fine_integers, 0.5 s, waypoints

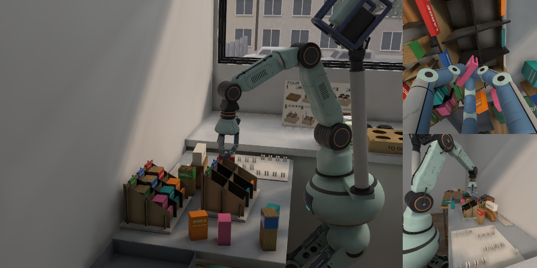R 426 185 208, 2 0 -100, -54 84 -1, 3, tips 0 -15 146, 3 4 145, -7 4 144. Base. Camera 452 1712 750, 4 -96 -29, -100 -5 1
42611,18455,20812,-8725,29930,-51,306,0,-1505,14577,342,435,14509,-675,431,14405,0,0,0

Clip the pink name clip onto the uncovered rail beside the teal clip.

35693,28003,14713,-17128,26280,239,1643,0,667,13325,-2041,-1238,12338,1664,-922,12548,0,4,-1
